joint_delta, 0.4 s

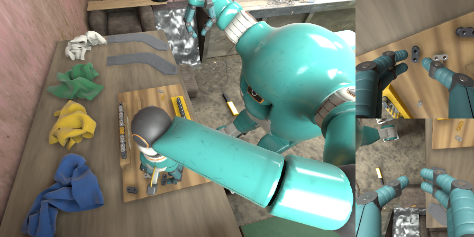R joints 154 94 -65 130 141 -110 91, 289 -232 229, 0 0 -100, 99 -17 0, 18, tips 0 -18 145, 12 17 146, -12 17 147. L joints 141 61 -99 89 -67 84 21, 566 151 57, -3 1 -100, 84 -54 -3, 21, tips 0 20 145, 12 -19 147, -12 -19 147. Torso joints 293. Base. Camera 601 334 550, -23 -57 -79, -93 38 1

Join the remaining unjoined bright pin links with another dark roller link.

Rt500499500i500500500m500500500 L497500499505496495501499t500500500i500499500m500500500 B500500500
